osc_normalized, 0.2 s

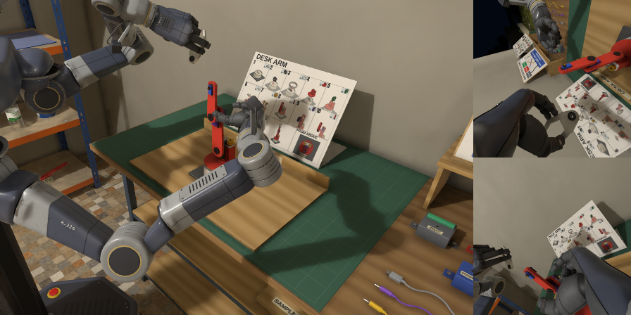R 569 -38 291, -57 82 -9, 82 57 4, 32, tips 15 14 124, 15 79 125, 6 43 74, -10 40 66, -22 39 60. L 512 158 393, 60 65 -48, -68 72 13, 35, tips 16 -21 125, 24 -70 126, 6 -73 125, -10 -43 56, -22 -41 51. Base. Camera 443 -799 657, 16 82 -55, 98 -18 3

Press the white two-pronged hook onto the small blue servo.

[0.036, 0.163, 0.077, 0.050, 0.078, 0.047, 0.33, 0.000, 0.000, 0.000, 0.000, 0.000, 0.000, 0.000, 0.000, 0.000, 0.000, 0.000, 0.000, 0.000, 0.000, 0.000, -0.063, -0.262, 0.048, 0.123, -0.194, -0.001, 0.58, -0.009, 0.012, 0.004, 0.000, -0.008, 0.002, 0.002, -0.008, 0.003, 0.000, 0.000, 0.000, 0.000, 0.000, 0.000, 0.000, 0.000, 0.000]
